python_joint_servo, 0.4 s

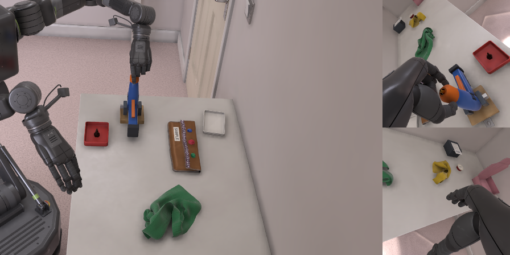R joints 97 27 -70 82 -119 89 -130, 603 -120 302, 0 0 -100, 100 0 0, 96, tips 15 -12 123, 21 106 124, 4 106 125, -13 107 122, -28 104 102. L joints 114 102 -102 111 112 -70 -40, 339 433 188, 0 0 -100, -68 74 0, 19, tips 15 -23 124, 15 -71 125, 6 -45 63, -10 -43 56, -22 -42 51. Torso joints 280. Base. Camera 1340 -702 1316, -40 63 -66, 77 63 13
right.servo_j([1.687, 0.478, -1.226, 1.436, -2.080, 1.552, -2.269])
right.gripper.move(0.096)
right.move_thumb(0.015, -0.012, 0.123)
right.move_index(0.021, 0.106, 0.124)
right.move_middle(0.004, 0.106, 0.125)
right.move_ring(-0.013, 0.107, 0.122)
right.move_little(-0.028, 0.104, 0.102)
left.servo_j([1.983, 1.777, -1.788, 1.937, 1.955, -1.218, -0.700])
left.gripper.move(0.019)
left.move_thumb(0.015, -0.023, 0.124)
left.move_index(0.015, -0.071, 0.125)
left.move_middle(0.006, -0.045, 0.063)
left.move_ring(-0.010, -0.043, 0.056)
left.move_little(-0.022, -0.042, 0.051)
torso.move(0.280)
base.move(0.000, 0.000, 0.000)

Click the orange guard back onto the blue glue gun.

right.servo_j([1.686, 0.478, -1.226, 1.436, -2.081, 1.551, -2.269])
left.servo_j([1.995, 1.765, -1.748, 1.930, 1.965, -1.261, -0.676])
left.gripper.move(0.021)
left.move_thumb(0.015, -0.022, 0.124)
left.move_index(0.016, -0.070, 0.125)
left.move_middle(0.006, -0.044, 0.071)
left.move_ring(-0.010, -0.041, 0.061)
left.move_little(-0.021, -0.040, 0.055)
